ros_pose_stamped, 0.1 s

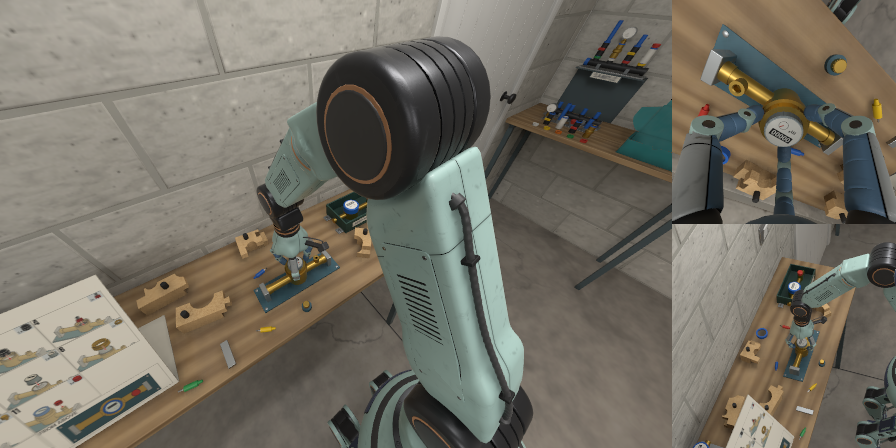R 420 33 82, 0 0 -100, -10 99 0, 53, tips 0 -34 147, 30 17 147, -30 18 147. Base. Camera 38 164 655, 56 -40 -73, -58 -81 0
pose: {position: {x: 0.4196, y: 0.0329, z: 0.0821}, orientation: {x: -0.052, y: 0.999, z: -0.001, w: 0.002}}
gripper: {position: 0.0533}
thumb: {thumb_x: 0.0000, thumb_y: -0.0345, thumb_z: 0.1468}
index: {index_x: 0.0302, index_y: 0.0170, index_z: 0.1469}
middle: {middle_x: -0.0300, middle_y: 0.0176, middle_z: 0.1470}
base: {forward: 0.0000, left: 0.0000, turn_left: 0.000}

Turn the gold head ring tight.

pose: {position: {x: 0.4196, y: 0.0327, z: 0.0820}, orientation: {x: 0.053, y: 0.999, z: -0.001, w: 0.002}}
gripper: {position: 0.0375}
thumb: {thumb_x: 0.0000, thumb_y: -0.0305, thumb_z: 0.1458}
index: {index_x: 0.0252, index_y: 0.0141, index_z: 0.1450}
middle: {middle_x: -0.0250, middle_y: 0.0146, middle_z: 0.1450}
base: {forward: 0.0001, left: 0.0000, turn_left: 0.000}
